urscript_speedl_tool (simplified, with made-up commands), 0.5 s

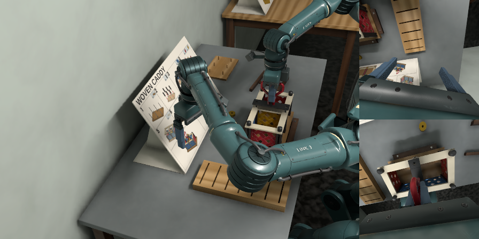R 248 799 1060, 1 100 0, 38 0 93, 8. L -9 740 837, 0 100 0, -70 0 -72, 110. Base. Camera 954, -5 63 77, 100 8 0

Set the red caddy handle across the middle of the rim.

right: speedl(in_tool([0.000, 0.000, 0.012, 0.00, 0.00, 0.00]), a=5)
right: rq_move(255)
left: speedl(in_tool([0.000, 0.000, 0.000, 0.00, 0.00, 0.00]), a=5)
left: rq_move(0)
set_base([0.000, 0.000, 0.000])
